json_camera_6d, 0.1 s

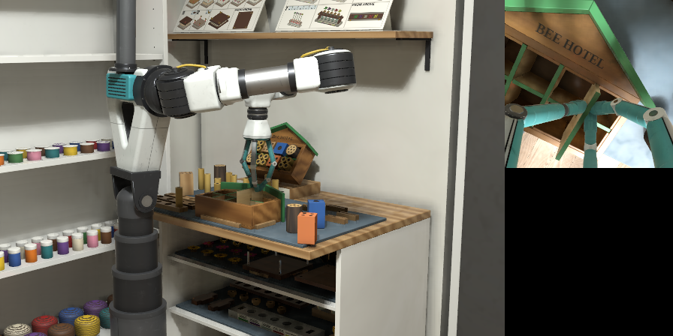R 13 58 2081, -1 99 17, 72 12 -68, 1, tips 0 -9 198, 4 4 198, -3 4 199. Base. Camera 1370, 0 -98 -18
{"arm": {"position": [0.013, 0.058, 2.081], "rotation": [0.690, -0.115, 0.714, 0.723, 0.124, -0.679], "gripper": 0.001, "thumb": [0.000, -0.009, 0.198], "index": [0.004, 0.004, 0.198], "middle": [-0.003, 0.004, 0.199]}, "base": [0.000, 0.000, 0.000]}

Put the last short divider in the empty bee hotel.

{"arm": {"position": [0.013, 0.066, 2.082], "rotation": [0.691, -0.127, 0.712, 0.723, 0.126, -0.679], "gripper": 0.035, "thumb": [0.000, 0.015, 0.188], "index": [-0.024, -0.014, 0.183], "middle": [0.025, -0.014, 0.182]}, "base": [0.000, 0.000, 0.000]}
